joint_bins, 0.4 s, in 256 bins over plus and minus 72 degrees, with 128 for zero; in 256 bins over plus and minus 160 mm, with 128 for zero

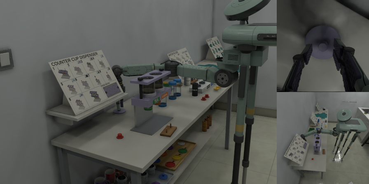R joints 8 93 -91 49 -87 91 16, 881 196 43, 0 0 -100, 42 -91 0, 46. Torso joints 607. Base. Camera -198 1611 682, 52 -80 -29, -85 -53 -4

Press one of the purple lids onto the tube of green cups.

128 127 127 128 127 127 128 98 128 128 128 128
